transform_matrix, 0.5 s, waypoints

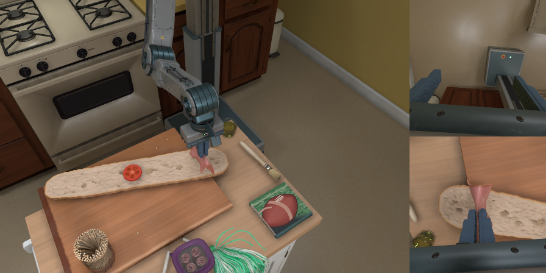R 630 -450 138, 1 0 -100, -7 -100 0, 4. L 451 378 465, 0 0 -100, 0 -100 0, 110. Camera 1135 -747 899, -55 33 -76, 53 85 -1
right matrix: 0.998 -0.067 0.009 0.630 -0.067 -0.998 -0.005 -0.450 0.009 0.004 -1.000 0.138; gripper: 0.004
left matrix: 1.000 0.000 -0.002 0.451 0.000 -1.000 0.000 0.378 -0.002 0.000 -1.000 0.465; gripper: 0.110

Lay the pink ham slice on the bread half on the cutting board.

right matrix: 0.939 -0.343 0.005 0.575 -0.343 -0.939 -0.001 -0.499 0.005 0.000 -1.000 0.137; gripper: 0.006
left matrix: 1.000 0.000 -0.001 0.450 0.000 -1.000 0.001 0.378 -0.001 -0.001 -1.000 0.465
